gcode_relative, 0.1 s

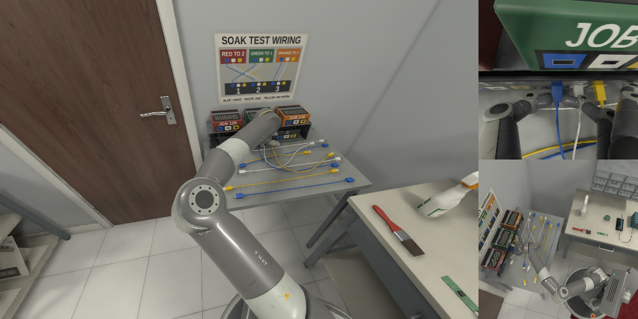R 741 316 48, 59 22 -77, 39 -92 5, 14, tips 0 -21 157, 30 119 162, 0 15 160, -30 123 159. Base. Head 17 41. Camera 35 206 558, 71 20 -67, 28 -96 1

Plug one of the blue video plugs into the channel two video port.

G91 G1 X-1.2 Y-0.1 Z0.7 A0.0 B0.0 C0.0 S0.0
M100 (thumb) 0.0 -10.0 6.0
M100 (index) 0.0 -2.0 3.0
M100 (middle) 0.0 15.0 8.0
M100 (ring) 0.0 -1.6 0.5
